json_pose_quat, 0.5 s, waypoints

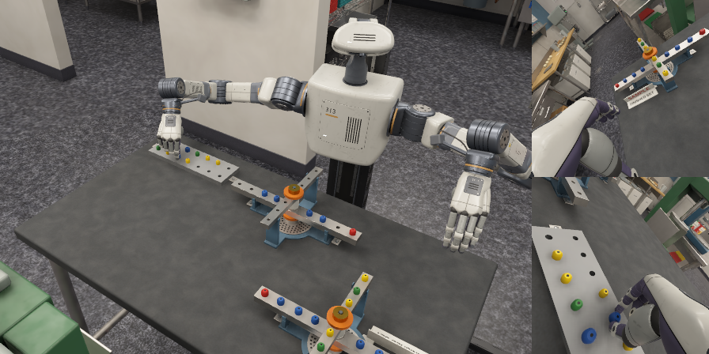R 364 -502 31, 2 0 -100, 91 42 2, 5, tips 14 32 125, 16 60 125, 7 44 70, -10 40 61, -21 40 55. L 557 383 212, 0 0 -100, -100 0 0, 96, tips 15 12 123, 21 -106 124, 4 -106 125, -13 -107 122, -28 -104 102. Base. Camera 1465 308 971, -73 -32 -61, -41 91 2
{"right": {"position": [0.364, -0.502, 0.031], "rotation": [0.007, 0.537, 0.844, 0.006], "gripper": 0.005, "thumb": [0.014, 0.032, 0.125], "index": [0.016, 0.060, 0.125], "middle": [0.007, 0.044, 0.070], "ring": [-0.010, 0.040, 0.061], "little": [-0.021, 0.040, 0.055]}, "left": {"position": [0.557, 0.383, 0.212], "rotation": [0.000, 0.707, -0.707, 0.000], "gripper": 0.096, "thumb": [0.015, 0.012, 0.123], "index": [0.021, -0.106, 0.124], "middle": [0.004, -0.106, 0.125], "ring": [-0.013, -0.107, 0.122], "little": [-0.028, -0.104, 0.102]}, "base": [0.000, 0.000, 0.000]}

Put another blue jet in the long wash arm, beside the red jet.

{"right": {"position": [0.368, -0.484, 0.071], "rotation": [0.007, 0.542, 0.840, 0.007], "gripper": 0.000, "thumb": [0.015, 0.042, 0.122], "index": [0.017, 0.052, 0.123], "middle": [0.007, 0.044, 0.065], "ring": [-0.010, 0.041, 0.058], "little": [-0.021, 0.041, 0.052]}}
